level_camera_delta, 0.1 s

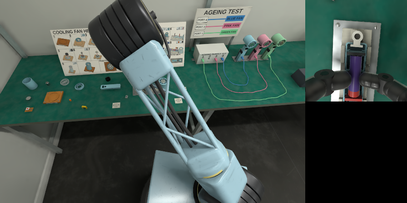R -46 751 624, -17 99 -1, -10 -1 99, 10, tips 0 -19 158, 30 100 174, 0 14 161, -30 106 171. Camera 796, 0 83 55, 100 0 0

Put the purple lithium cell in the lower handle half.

R500500500500500500499t500499501i500500500r500502499
